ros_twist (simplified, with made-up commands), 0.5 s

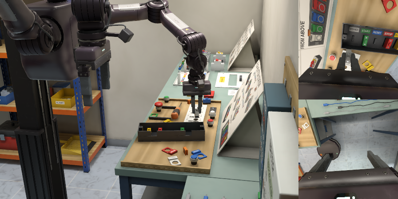R 381 -483 402, 0 0 -100, 0 -100 0, 110. L 548 145 108, 0 1 -100, -98 -22 -1, 14. Base. Camera 725 -1306 711, -24 91 -35, 97 24 -4

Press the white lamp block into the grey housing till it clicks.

right_twist: {linear: {x: 0.000, y: 0.000, z: 0.000}, angular: {x: 0.00, y: 0.00, z: 0.00}}
right_gripper: {position: 0.110}
left_twist: {linear: {x: -0.014, y: -0.074, z: -0.029}, angular: {x: -0.01, y: -0.01, z: -0.06}}
left_gripper: {position: 0.000}
cmd_vel: {linear: {x: 0.000, y: 0.000}, angular: {z: 0.000}}
